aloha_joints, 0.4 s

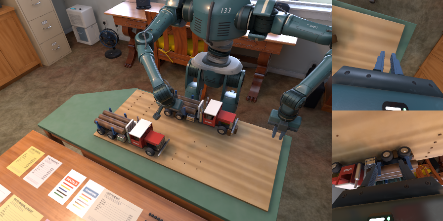R joints 80 4 -99 52 -70 96 46, 460 -26 118, -49 -1 -87, 2 -100 0, 60. L joints 91 80 -119 105 -98 63 -152, 370 426 74, 0 0 -100, -1 100 0, 18. Torso joints 502. Base. Camera 1116 342 845, -61 -39 -69, -49 87 -6
[1.593, 1.390, -2.074, 1.838, -1.705, 1.106, -2.649, 0.16, 1.404, 0.074, -1.736, 0.916, -1.222, 1.675, 0.812, 0.54, 0.502, 0.000, 0.000, 0.000]

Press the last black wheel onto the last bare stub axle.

[1.712, 1.450, -1.951, 2.087, -1.677, 1.355, -2.480, 0.55, 1.580, 0.380, -1.693, 1.429, -1.243, 1.638, 1.026, 0.54, 0.502, 0.000, 0.000, 0.000]
